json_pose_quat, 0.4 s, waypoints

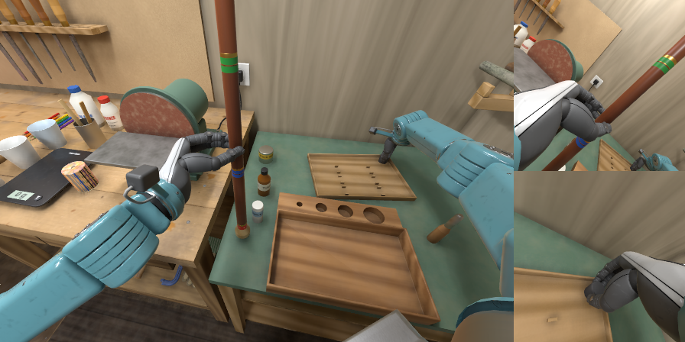R 530 -713 32, 0 0 -100, 51 -86 0, 20, tips 16 30 124, 21 65 125, 4 64 125. L 447 -102 316, 14 -99 -9, -99 -14 0, 18, tips 15 -29 124, 20 -62 125, 3 -62 125. Base. Head -22 44. Camera 154 -31 540, 67 -27 -69, -38 -93 0
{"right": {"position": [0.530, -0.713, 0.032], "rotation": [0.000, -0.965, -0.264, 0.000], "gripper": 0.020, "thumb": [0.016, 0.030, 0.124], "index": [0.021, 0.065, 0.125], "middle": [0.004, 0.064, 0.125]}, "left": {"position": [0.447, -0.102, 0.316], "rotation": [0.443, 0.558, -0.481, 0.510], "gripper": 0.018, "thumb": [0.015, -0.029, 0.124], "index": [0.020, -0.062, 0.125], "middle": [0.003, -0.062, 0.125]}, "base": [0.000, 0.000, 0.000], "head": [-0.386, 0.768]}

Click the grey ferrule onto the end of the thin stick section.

{"right": {"position": [0.530, -0.713, 0.041], "rotation": [0.001, -0.965, -0.264, 0.003], "gripper": 0.005, "thumb": [0.017, 0.048, 0.117], "index": [0.020, 0.051, 0.120], "middle": [0.004, 0.056, 0.122]}, "left": {"position": [0.448, -0.102, 0.313], "rotation": [0.439, 0.559, -0.480, 0.514], "gripper": 0.003, "thumb": [0.015, -0.067, 0.106], "index": [0.020, -0.038, 0.115], "middle": [0.005, -0.049, 0.119]}, "base": [0.000, 0.001, 0.000], "head": [-0.391, 0.775]}
